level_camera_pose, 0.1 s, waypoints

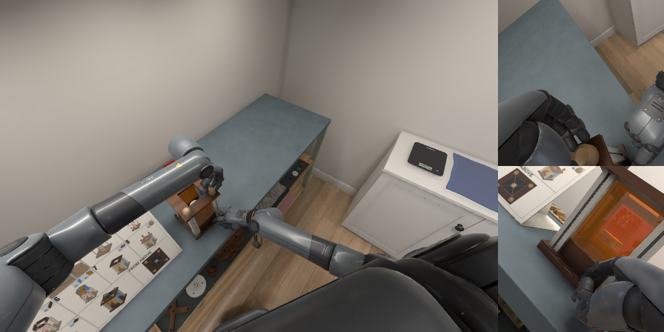R -84 795 358, -32 94 12, -87 -34 35, 0, tips 35 77 94, 30 110 121, 6 40 65, -13 37 60. L -136 597 405, -16 95 -27, -51 -31 -80, 31, tips 17 -23 123, 26 -71 124, 6 -71 125, -13 -41 66. Base. Camera 800, 0 76 65, 100 0 0
R479699340468594512413466535000t500500500i500500500m500500500r500500500 L466649351484595473449469420031t500500500i500500500m500500500r500500500 B500500500

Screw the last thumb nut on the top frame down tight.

R479701340471595511412469535000t501500500i500488503m500499501 L466649352498595469493469405032r500500499
